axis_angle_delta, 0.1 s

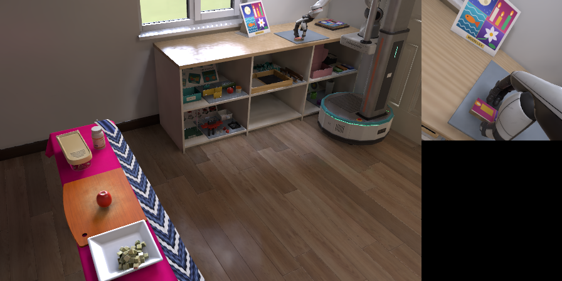R 427 414 42, -1 0 -100, 100 0 -1, 50, tips 22 31 177, 34 102 178, 9 102 178, -14 57 94, -30 55 85. Base. Camera -2009 2561 1005, 74 -39 -54, -46 -89 1

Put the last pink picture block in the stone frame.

position: 0.0 0.0 -0.5; rotation: 0.67 -0.71 -0.21 0.1; thumb: 0.0 0.0 0.0; index: 0.0 0.0 0.0; ring: 0.0 0.0 -0.1; little: 0.1 0.0 -0.1
base: 0.0 0.0 0.0
